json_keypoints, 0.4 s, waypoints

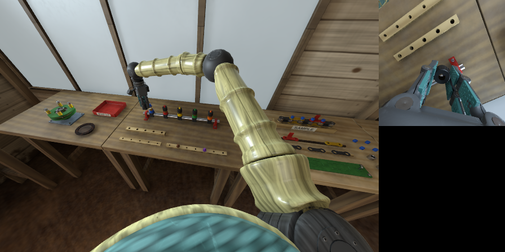R 936 -36 156, 0 0 -100, 98 18 0, 30. Head -22 43. Camera 127 -32 666, 67 -28 -69, -38 -93 0
{"arm": {"points": [935.5, -36.8, 275.6, 911.0, -40.6, 155.5, 960.3, -31.8, 155.7]}, "head": [-0.389, 0.755]}

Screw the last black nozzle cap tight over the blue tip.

{"arm": {"points": [976.4, -69.6, 298.1, 958.2, -78.7, 178.0, 995.3, -59.2, 178.2]}}
